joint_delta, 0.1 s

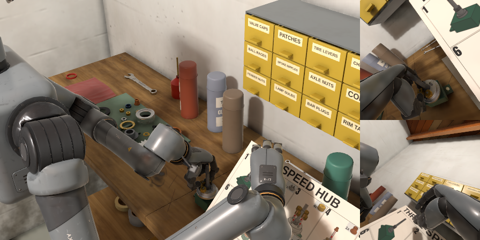R joints -11 22 41 120 109 -71 -56, 472 -359 1131, 62 55 -56, 40 39 83, 12, tips 17 32 124, 25 61 124, 6 61 124, -14 61 121. L joints 45 -1 -74 90 4 -103 94, 447 -174 959, 1 1 -100, -99 -17 -1, 3, tips 17 -31 108, 25 -57 109, 6 -44 67, -13 -42 60. Torso joints 754. Base. Camera -139 -918 1780, 48 68 -54, 80 -60 -5

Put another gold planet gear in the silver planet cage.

R500500500501500500500500t500500500i500500500m500499500r500500500 L500501499502500500499498t500497499i500503499m500500500r500500500
